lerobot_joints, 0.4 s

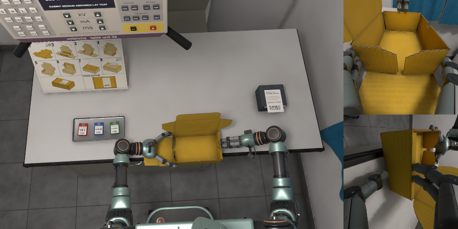R joints 8 24 85 79 -94 -89, 455 -203 857, -1 82 -57, 0 57 82, 43, tips 0 -31 146, 12 30 147, -12 29 146. L joints 7 3 76 77 -88 -7, 453 34 838, 1 -96 -28, -100 -1 0, 126, tips 0 78 144, 12 -79 144, -12 -76 146. Torso joints 738. Base. Camera 128 66 2234, 33 -2 -94, -5 -100 1
{"right_j1.pos": 7.8, "right_j2.pos": 24.5, "right_j3.pos": 84.9, "right_j4.pos": 79.4, "right_j5.pos": -94.0, "right_j6.pos": -89.0, "right_grip.pos": 34, "right_thumb_x.pos": 0.0, "right_thumb_y.pos": -30.5, "right_thumb_z.pos": 145.8, "right_index_x.pos": 11.5, "right_index_y.pos": 29.5, "right_index_z.pos": 146.6, "right_middle_x.pos": -11.5, "right_middle_y.pos": 29.4, "right_middle_z.pos": 146.4, "left_j1.pos": 7.2, "left_j2.pos": 2.9, "left_j3.pos": 75.5, "left_j4.pos": 77.1, "left_j5.pos": -88.0, "left_j6.pos": -7.2, "left_grip.pos": 100, "left_thumb_x.pos": 0.0, "left_thumb_y.pos": 78.4, "left_thumb_z.pos": 143.9, "left_index_x.pos": 11.5, "left_index_y.pos": -78.8, "left_index_z.pos": 143.8, "left_middle_x.pos": -11.5, "left_middle_y.pos": -75.7, "left_middle_z.pos": 145.6, "t1.pos": 738.1, "forward.pos": 0.0, "left.pos": 0.0, "turn_left.pos": 0.0}

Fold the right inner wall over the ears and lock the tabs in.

{"right_j1.pos": 8.1, "right_j2.pos": 23.5, "right_j3.pos": 82.5, "right_j4.pos": 78.2, "right_j5.pos": -93.7, "right_j6.pos": -91.0, "right_grip.pos": 26, "right_thumb_x.pos": 0.0, "right_thumb_y.pos": -30.5, "right_thumb_z.pos": 145.9, "right_index_x.pos": 11.5, "right_index_y.pos": 29.5, "right_index_z.pos": 146.5, "right_middle_x.pos": -11.5, "right_middle_y.pos": 29.8, "right_middle_z.pos": 147.0, "left_j1.pos": 7.4, "left_j2.pos": 2.9, "left_j3.pos": 75.2, "left_j4.pos": 77.1, "left_j5.pos": -88.0, "left_j6.pos": -7.3, "left_grip.pos": 100, "left_thumb_x.pos": 0.0, "left_thumb_y.pos": 75.8, "left_thumb_z.pos": 145.1, "left_index_x.pos": 11.5, "left_index_y.pos": -76.8, "left_index_z.pos": 145.0, "left_middle_x.pos": -11.5, "left_middle_y.pos": -73.7, "left_middle_z.pos": 146.7, "t1.pos": 737.9, "forward.pos": 0.0, "left.pos": -0.2, "turn_left.pos": 0.0}
